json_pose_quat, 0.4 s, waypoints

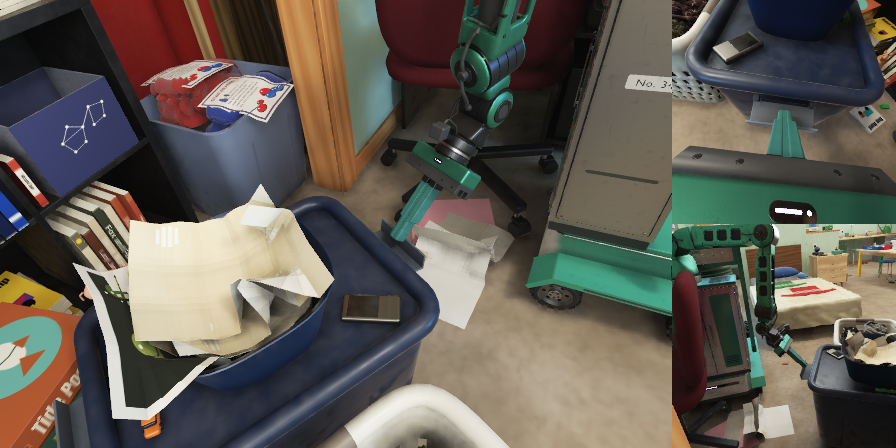R 585 464 369, 34 61 -72, 87 -49 0, 0. Camera 358 975 940, 43 -59 -69, -87 -48 -13
{"arm": {"position": [0.585, 0.464, 0.369], "rotation": [0.190, -0.798, -0.469, -0.326], "gripper": 0.000}}

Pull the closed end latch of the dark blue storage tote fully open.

{"arm": {"position": [0.581, 0.457, 0.439], "rotation": [0.158, -0.818, -0.485, -0.264], "gripper": 0.040}}
